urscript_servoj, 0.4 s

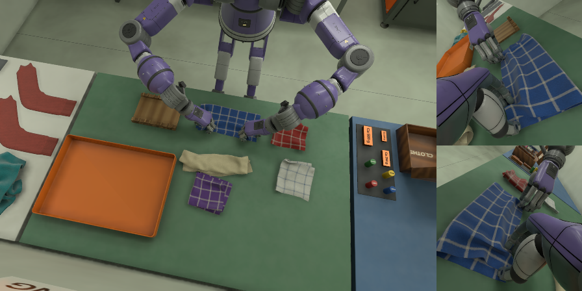R joints 91 46 -77 96 95 -56 -44, 490 -93 20, 0 0 -100, 10 99 0, 35, tips 15 22 125, 21 71 125, 4 72 125, -12 72 121. L joints 109 48 -102 94 111 -44 -52, 497 116 20, 0 0 -100, -11 99 0, 34, tips 15 -22 124, 21 -71 125, 4 -71 126, -12 -72 122. Torso joints 398. Base. Camera 957 43 971, -37 -5 -93, -19 98 2
servoj([1.5798, 0.7956, -1.3404, 1.6720, 1.6524, -0.9705, -0.7706]) # right
rq_move(163) # right
set_thumb([0.015, 0.022, 0.125]) # right
set_index([0.021, 0.071, 0.125]) # right
set_middle([0.004, 0.072, 0.125]) # right
set_ring([-0.012, 0.072, 0.121]) # right
servoj([1.8939, 0.8341, -1.7753, 1.6383, 1.9440, -0.7671, -0.9156]) # left
rq_move(165) # left
set_thumb([0.015, -0.022, 0.124]) # left
set_index([0.021, -0.071, 0.125]) # left
set_middle([0.004, -0.071, 0.126]) # left
set_ring([-0.012, -0.072, 0.122]) # left
set_torso([0.398])
set_base([0.000, 0.000, 0.0000])

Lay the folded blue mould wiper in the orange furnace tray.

servoj([1.5826, 0.8005, -1.3365, 1.6752, 1.6564, -0.9761, -0.7715]) # right
rq_move(157) # right
set_thumb([0.015, 0.019, 0.125]) # right
set_index([0.021, 0.074, 0.125]) # right
set_middle([0.004, 0.074, 0.125]) # right
set_ring([-0.012, 0.074, 0.121]) # right
servoj([1.8968, 0.8396, -1.7716, 1.6401, 1.9469, -0.7744, -0.9172]) # left
rq_move(159) # left
set_thumb([0.015, -0.020, 0.124]) # left
set_index([0.021, -0.074, 0.125]) # left
set_middle([0.004, -0.074, 0.125]) # left
set_ring([-0.012, -0.075, 0.122]) # left
